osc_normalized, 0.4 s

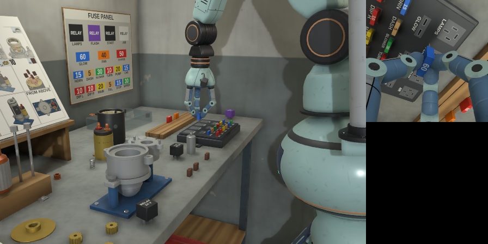R 352 -120 85, 1 -1 -100, 100 0 1, 3, tips 0 -12 145, 8 6 144, -1 6 145. Base. Camera -36 836 329, 41 -88 -26, -91 -42 0

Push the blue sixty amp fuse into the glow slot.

[-0.077, 0.107, -0.092, 0.000, 0.000, 0.000, 0.38, 0.000, 0.000, 0.000, 0.000, 0.000, 0.000, 0.000, 0.000, 0.000, 0.000, 0.000, 0.000]
